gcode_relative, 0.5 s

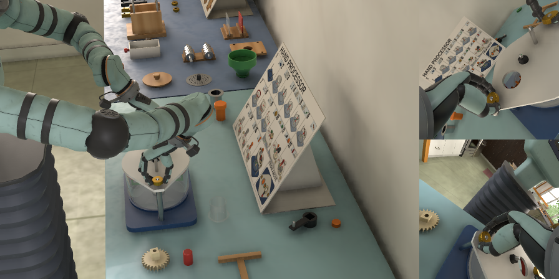R 415 -103 139, 0 -1 -100, -98 21 0, 20, tips 13 24 104, 20 56 106, 5 57 105. L 413 106 138, -1 1 -100, -98 20 1, 21, tips 13 -23 104, 20 -56 105, 6 -57 105. Base. Camera 402 -1394 1082, 9 83 -55, 99 -13 -4

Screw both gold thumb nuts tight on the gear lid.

T1 G91 G1 X0.5 Y-0.5 Z0.0 A-0.1 B-0.2 C-58.3 S5.0
T2 G91 G1 X-0.8 Y0.8 Z-0.3 A-0.4 B0.4 C-58.5 S4.7
T2 M100 (thumb) 0.0 -1.6 -0.5
T2 M100 (index) -0.1 1.6 -0.5
T2 M100 (middle) -0.5 2.1 -1.2
